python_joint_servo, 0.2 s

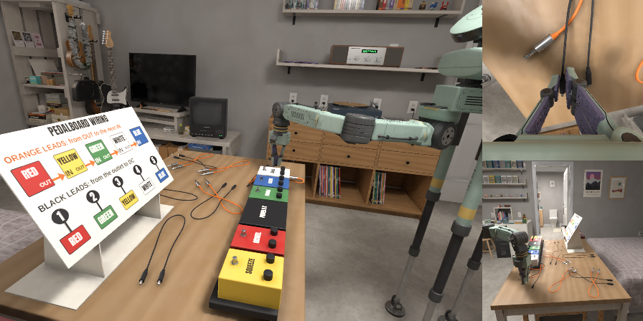R joints -41 94 89 84 -94 -91 61, 810 -12 802, 1 0 -100, 97 -25 1, 10. Torso joints 594. Base. Camera 646 1175 1216, 26 -91 -33, -96 -29 5
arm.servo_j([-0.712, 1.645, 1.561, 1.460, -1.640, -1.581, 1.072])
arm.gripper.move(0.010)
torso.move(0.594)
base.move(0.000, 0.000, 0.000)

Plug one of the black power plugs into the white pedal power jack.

arm.servo_j([-0.805, 1.686, 1.552, 1.620, -1.683, -1.582, 0.800])
arm.gripper.move(0.000)
torso.move(0.591)
